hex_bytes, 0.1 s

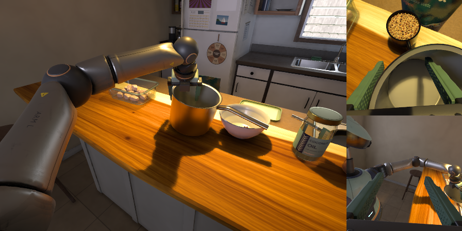R 263 8 69, -95 8 30, 29 -6 95, 80. L 41 288 602, 4 84 54, 100 -2 -5, 80. Camera 1448, 0 52 85, 100 0 0

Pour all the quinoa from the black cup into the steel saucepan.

8008008008008008000008658227BB83E89A770000
